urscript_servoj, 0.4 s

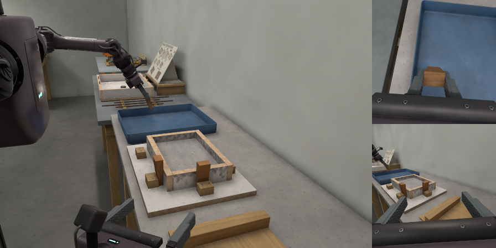R joints 21 112 -95 114 65 46 -104, 339 -374 181, 70 71 -7, 71 -69 11, 110. L joints 106 93 -112 87 -53 2 -94, 506 581 115, 53 1 -85, 3 -100 0, 35. Torso joints 761. Base. Camera 259 -733 490, 31 88 -37, 95 -33 2
servoj([0.3727, 1.9576, -1.6537, 1.9899, 1.1310, 0.8032, -1.8155]) # right
rq_move(0) # right
servoj([1.8540, 1.6233, -1.9527, 1.5175, -0.9167, 0.0349, -1.6393]) # left
rq_move(174) # left
set_torso([0.761])
set_base([0.000, 0.000, 0.0000])

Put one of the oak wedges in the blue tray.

servoj([1.8212, 1.6205, -1.9748, 1.5174, -0.8628, 0.0380, -1.6339]) # left
rq_move(178) # left
